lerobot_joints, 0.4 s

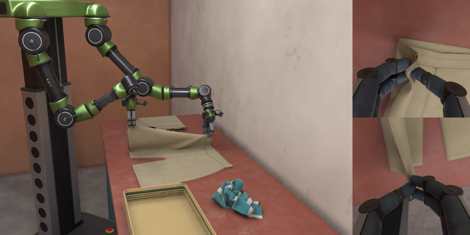R joints -39 11 110 43 -111 113, 366 106 977, 0 0 -100, 59 -81 0, 0, tips 0 -3 142, 12 6 145, -12 7 144. L joints 21 36 56 37 -75 111, 686 386 884, 0 0 -100, 72 -69 0, 0, tips 0 7 142, 12 -9 145, -12 -8 145. Torso joints 678. Base. Camera 1438 -1380 1539, -46 84 -28, 88 48 0
{"right_j1.pos": -39.3, "right_j2.pos": 10.9, "right_j3.pos": 109.7, "right_j4.pos": 43.4, "right_j5.pos": -111.0, "right_j6.pos": 113.1, "right_grip.pos": 0, "right_thumb_x.pos": 0.0, "right_thumb_y.pos": -3.5, "right_thumb_z.pos": 141.6, "right_index_x.pos": 11.5, "right_index_y.pos": 6.2, "right_index_z.pos": 144.6, "right_middle_x.pos": -11.5, "right_middle_y.pos": 6.6, "right_middle_z.pos": 144.5, "left_j1.pos": 21.0, "left_j2.pos": 35.8, "left_j3.pos": 55.8, "left_j4.pos": 36.9, "left_j5.pos": -75.3, "left_j6.pos": 111.0, "left_grip.pos": 0, "left_thumb_x.pos": 0.0, "left_thumb_y.pos": 6.5, "left_thumb_z.pos": 141.7, "left_index_x.pos": 11.5, "left_index_y.pos": -8.7, "left_index_z.pos": 144.6, "left_middle_x.pos": -11.5, "left_middle_y.pos": -8.5, "left_middle_z.pos": 145.0, "t1.pos": 677.7, "forward.pos": 0.0, "left.pos": 0.0, "turn_left.pos": 0.0}

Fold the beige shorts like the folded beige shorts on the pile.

{"right_j1.pos": -39.5, "right_j2.pos": 11.0, "right_j3.pos": 109.7, "right_j4.pos": 43.3, "right_j5.pos": -110.9, "right_j6.pos": 113.3, "right_grip.pos": 0, "right_thumb_x.pos": 0.0, "right_thumb_y.pos": 10.5, "right_thumb_z.pos": 133.7, "right_index_x.pos": 11.5, "right_index_y.pos": -6.2, "right_index_z.pos": 138.4, "right_middle_x.pos": -11.5, "right_middle_y.pos": -5.8, "right_middle_z.pos": 138.6, "left_j1.pos": 21.1, "left_j2.pos": 35.8, "left_j3.pos": 55.7, "left_j4.pos": 37.0, "left_j5.pos": -75.4, "left_j6.pos": 110.9, "left_grip.pos": 0, "left_thumb_x.pos": 0.0, "left_thumb_y.pos": -7.7, "left_thumb_z.pos": 134.5, "left_index_x.pos": 11.5, "left_index_y.pos": 3.7, "left_index_z.pos": 139.2, "left_middle_x.pos": -11.5, "left_middle_y.pos": 4.7, "left_middle_z.pos": 139.2, "t1.pos": 677.8, "forward.pos": 74.9, "left.pos": -86.6, "turn_left.pos": 3.1}
